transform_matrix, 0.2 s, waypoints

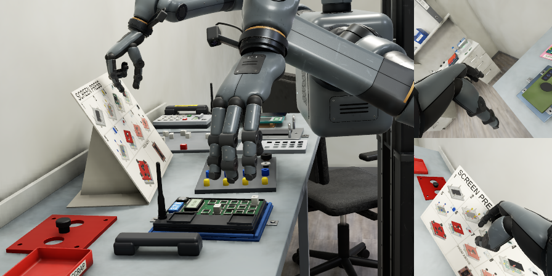R 545 -179 244, -10 7 -99, 94 34 -7, 11, tips 17 27 123, 25 66 125, 6 44 75, -13 40 67. L 283 597 248, -2 2 -100, -39 -92 -1, 96, tips 17 13 122, 29 -106 123, 6 -107 125, -18 -107 121. Base. Camera 297 1381 460, 4 -97 -23, -100 -2 -6
right matrix: -0.331 0.938 -0.097 0.545 0.939 0.338 0.065 -0.179 0.094 -0.069 -0.993 0.244; gripper: 0.011; thumb: 0.017 0.027 0.123; index: 0.025 0.066 0.125; middle: 0.006 0.044 0.075; ring: -0.013 0.040 0.067
left matrix: 0.919 -0.393 -0.015 0.283 -0.393 -0.919 0.022 0.597 -0.022 -0.014 -1.000 0.248; gripper: 0.096; thumb: 0.017 0.013 0.122; index: 0.029 -0.106 0.123; middle: 0.006 -0.107 0.125; ring: -0.018 -0.107 0.121
base: 0.000 0.000 0.000

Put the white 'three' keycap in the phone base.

right matrix: -0.115 0.993 -0.031 0.548 0.992 0.116 0.044 -0.298 0.048 -0.026 -0.999 0.245; index: 0.025 0.065 0.125
left matrix: 0.913 -0.408 -0.014 0.283 -0.407 -0.913 0.024 0.597 -0.023 -0.016 -1.000 0.248
base: 0.000 0.000 0.001
